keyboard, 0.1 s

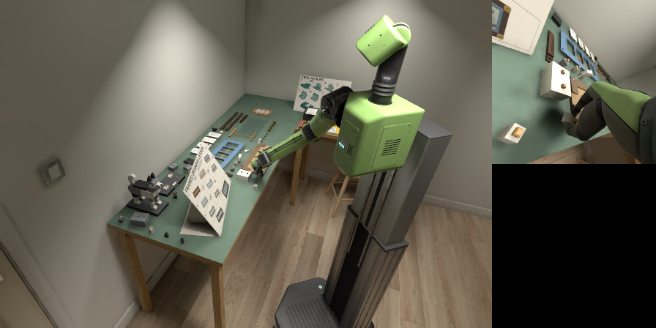R 98 1036 1400, 27 94 21, -56 -2 83, 6, tips 15 31 124, 16 61 125, 7 44 67, -10 41 59. Base. Camera 1072, 1 57 82, 100 -2 0

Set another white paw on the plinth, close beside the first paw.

> a1 r12 s1 i1 q1 x6 middle 0 0 -1
